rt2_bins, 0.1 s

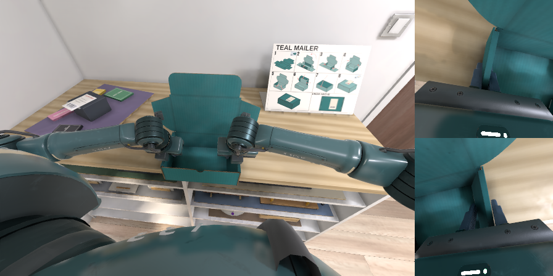R 461 75 37, 40 10 -91, 29 -96 2, 33. L 399 286 26, 41 12 -90, 28 -96 0, 9. Base. Head 22 45. Camera 105 30 472, 66 26 -71, 37 -93 0

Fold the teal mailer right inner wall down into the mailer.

0 129 126 128 117 124 127 202 128 128 128 128 128 128 254 128 128 128 128 128
